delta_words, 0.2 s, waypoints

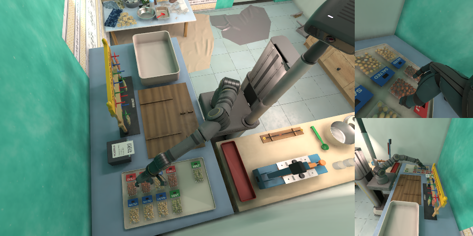R -137 957 85, 3 97 -26, -98 -3 -20, 37, tips 13 5 104, 13 74 106, 5 36 62. Base. Camera 1001, 3 90 44, 100 -3 0

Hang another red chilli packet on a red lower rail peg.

R down 7 tipaway 0 open 1t500500500i500500500m500500499 B500500500
